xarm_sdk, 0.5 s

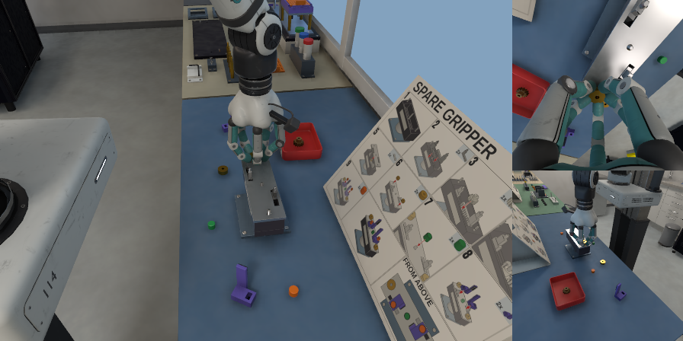R 395 328 102, 0 0 -100, -96 29 0, 19, tips 0 -17 146, 15 -5 146, 10 13 146, -10 15 146, -17 -5 146. Camera 364 -261 548, 4 77 -64, 100 -6 0
arm.set_servo_cartesian([395.3, 328.4, 101.5, -179.8, -0.1, -106.8])
arm.set_gripper_position(100)
arm.move_thumb(0.0, -17.3, 146.4)
arm.move_index(15.0, -5.4, 146.1)
arm.move_middle(10.4, 13.5, 146.2)
arm.move_ring(-9.7, 14.7, 145.9)
arm.move_little(-16.9, -4.9, 145.9)

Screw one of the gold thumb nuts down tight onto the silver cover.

arm.set_servo_cartesian([395.0, 329.0, 101.5, -179.9, 0.3, -166.9])
arm.set_gripper_position(20)
arm.move_thumb(0.0, -4.7, 139.7)
arm.move_index(-1.1, 3.2, 135.3)
arm.move_middle(-0.2, -1.7, 136.1)
arm.move_ring(-2.3, -2.0, 135.9)
arm.move_little(-0.4, 0.3, 135.5)
